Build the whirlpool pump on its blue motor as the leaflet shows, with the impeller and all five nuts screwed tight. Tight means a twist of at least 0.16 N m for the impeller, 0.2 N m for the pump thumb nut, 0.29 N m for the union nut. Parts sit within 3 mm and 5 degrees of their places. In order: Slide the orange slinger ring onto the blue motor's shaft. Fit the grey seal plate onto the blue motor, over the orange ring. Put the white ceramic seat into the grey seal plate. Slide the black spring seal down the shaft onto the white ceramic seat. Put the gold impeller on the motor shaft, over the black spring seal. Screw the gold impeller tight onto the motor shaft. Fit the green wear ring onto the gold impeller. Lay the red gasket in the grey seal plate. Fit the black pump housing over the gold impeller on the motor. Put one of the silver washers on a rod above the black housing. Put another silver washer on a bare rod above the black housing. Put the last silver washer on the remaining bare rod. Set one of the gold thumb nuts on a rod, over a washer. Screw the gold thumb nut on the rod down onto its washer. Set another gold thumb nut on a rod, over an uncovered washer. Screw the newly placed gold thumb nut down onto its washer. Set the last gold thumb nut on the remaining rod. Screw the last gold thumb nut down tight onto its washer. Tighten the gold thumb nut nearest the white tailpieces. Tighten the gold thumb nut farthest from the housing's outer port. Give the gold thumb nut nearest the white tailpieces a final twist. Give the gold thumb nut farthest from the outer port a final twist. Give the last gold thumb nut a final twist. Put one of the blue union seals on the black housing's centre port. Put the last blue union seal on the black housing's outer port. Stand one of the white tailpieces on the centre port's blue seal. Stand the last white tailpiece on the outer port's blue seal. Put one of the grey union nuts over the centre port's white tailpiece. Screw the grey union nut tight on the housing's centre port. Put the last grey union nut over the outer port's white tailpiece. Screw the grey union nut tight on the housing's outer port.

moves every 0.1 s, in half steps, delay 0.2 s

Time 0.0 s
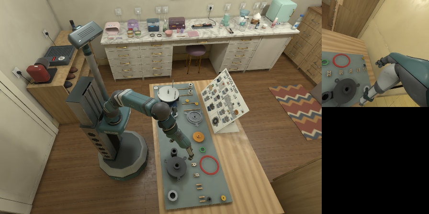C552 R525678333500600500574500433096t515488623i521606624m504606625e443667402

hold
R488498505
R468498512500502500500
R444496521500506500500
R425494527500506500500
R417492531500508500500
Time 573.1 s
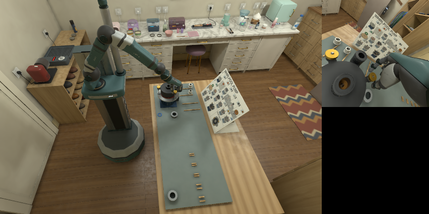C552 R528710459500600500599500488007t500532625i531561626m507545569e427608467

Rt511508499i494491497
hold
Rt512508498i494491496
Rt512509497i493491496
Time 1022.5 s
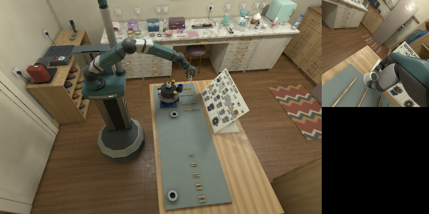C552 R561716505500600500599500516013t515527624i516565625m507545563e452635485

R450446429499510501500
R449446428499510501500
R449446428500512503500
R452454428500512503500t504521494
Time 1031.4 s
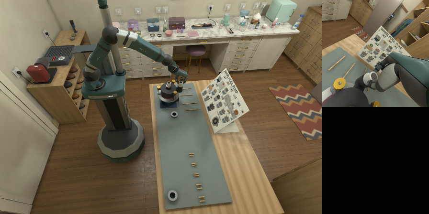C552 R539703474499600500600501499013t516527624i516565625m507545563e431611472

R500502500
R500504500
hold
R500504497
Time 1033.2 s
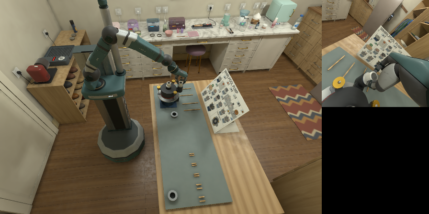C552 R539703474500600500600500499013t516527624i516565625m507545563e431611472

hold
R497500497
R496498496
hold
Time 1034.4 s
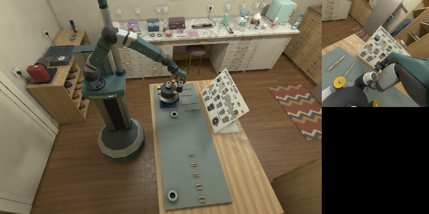C552 R538703474500600500600500499013t516527624i516565625m507545563e431610472

R497502500
hold
hold
R499504499
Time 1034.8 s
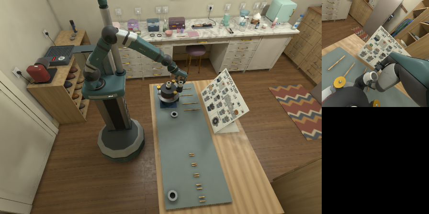C552 R538703474500600500600500499013t516527624i516565626m507545563e431610472

hold
R497504500
R497502500
R497500500
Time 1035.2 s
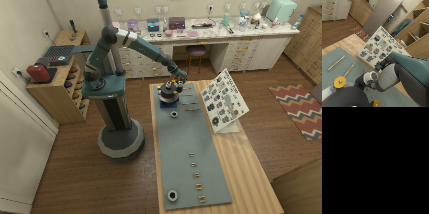C552 R538703474500600500600500499013t516527624i516565626m507545563e431610472

R499502499
hold
hold
R500504500
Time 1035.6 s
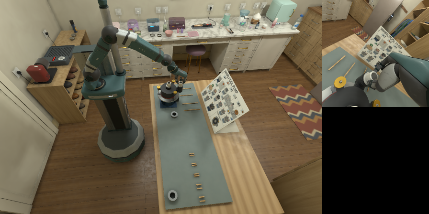C552 R538703474500600500600500499013t516528624i516565626m507545563e431610472

R499502501
R497498500
R499500499
hold
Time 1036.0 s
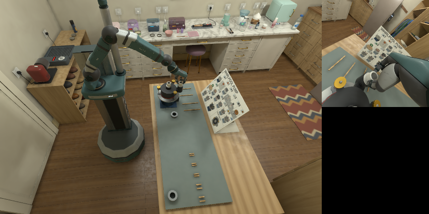C552 R538703474500600500600500499013t516528624i516565626m507545563e431610472

R500502500
R500504500
R497504500
R499502501
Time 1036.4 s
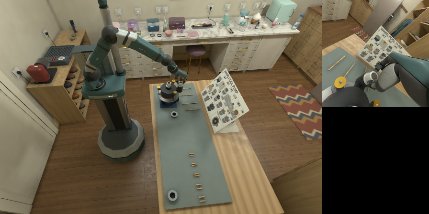C552 R538703474500600500600500499013t516528624i516565626m507545563e431610472

R501500501
hold
hold
R500502500
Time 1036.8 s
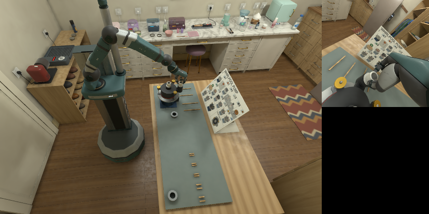C552 R538703474500600500600500499013t515528624i516565626m507545563e431610472

R500504500
hold
R503500503
hold
R500502500t503519494
hold
R500504500
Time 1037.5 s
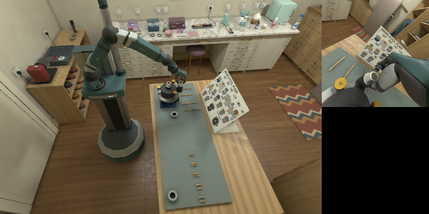C552 R539703475500600500600500499013t515527624i516565626m507545563e431611472

hold
R500502500
R503500500
hold
R501502499
hold
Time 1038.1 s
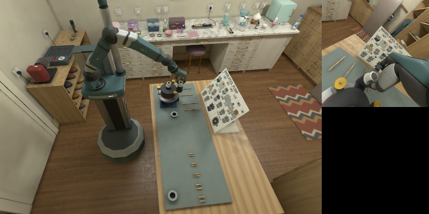C552 R539703474500600500600500499013t515527624i516565626m507545563e431611472

R500504500
hold
R504502499
R501500499
hold
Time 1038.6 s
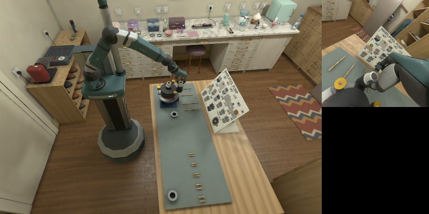C552 R539703474500600500600500499013t515527624i516565625m507545563e431611472

R499502499
hold
R500504500
R501504499
R502502496
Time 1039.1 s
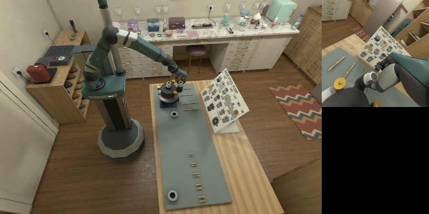C552 R539703474500600500600500499013t515526624i516564625m507545563e431611472

R500500497
R500502500
hold
hold
R500504500
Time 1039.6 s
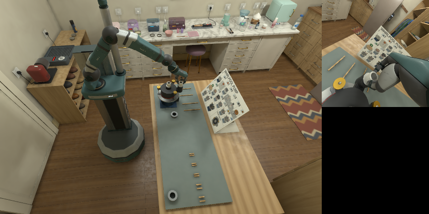C552 R539703474500600500600500499013t516526624i516564625m507545563e431611472

R501502499
R502500496
R502500493500502500500
R502498493
R500498497500500500500
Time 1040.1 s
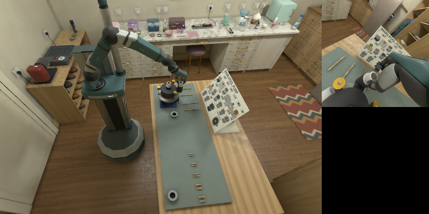C552 R539703474500600500600500499013t516526624i516564625m507545563e431611472

R499500501
hold
R500502500
hold
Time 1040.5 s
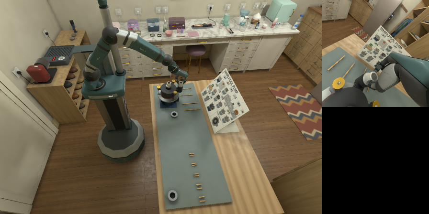C552 R539703474499600500600501498013t516526624i516564625m507545563e431611472

R500504500
R500504497
R502502496
R500502497
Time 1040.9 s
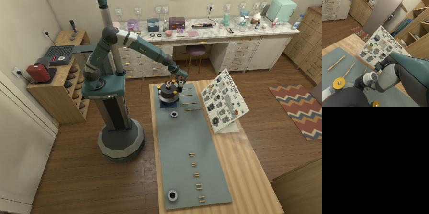C552 R539703474500600500600500498013t516526624i516564625m507545563e431611472

R500504500
hold
hold
hold
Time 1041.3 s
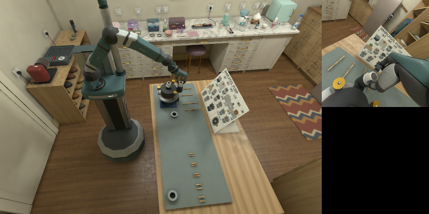C552 R539703474500600500600500498013t516526624i516564625m507545563e431611472

R499500496
R499498496
R499500499
R500502500
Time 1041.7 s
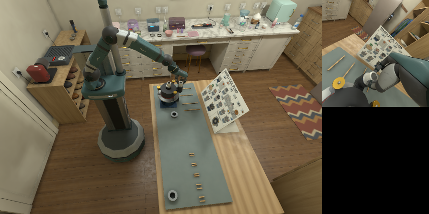C552 R539703473500600500600500498013t516526624i516564625m507545563e431611472

R500504500
hold
R499504499
R497502497
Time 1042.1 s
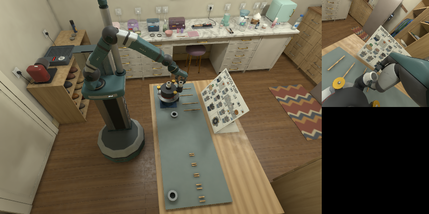C552 R539703474500600500600500498013t516526624i516564625m507545563e431611472

R497500497
hold
R500502500
R500504500
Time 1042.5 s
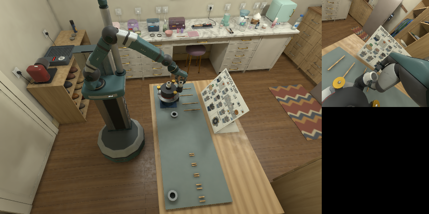C552 R539703473500600500600500498013t516527624i516565625m507545563e431611472

hold
hold
R496500496
R497500497
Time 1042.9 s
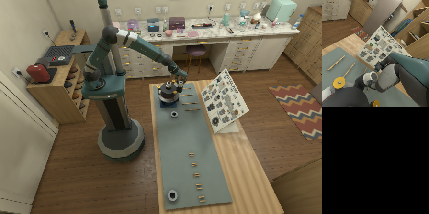C552 R539703474500600500600500498013t516526624i516565625m507545563e431611472

hold
R499502501
R499504501
hold
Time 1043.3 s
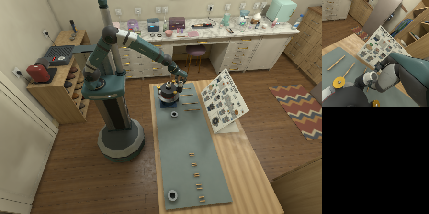C552 R539703473500600500600500498013t516527624i516565625m507545563e431610472

R499502499
hold
hold
hold
hold
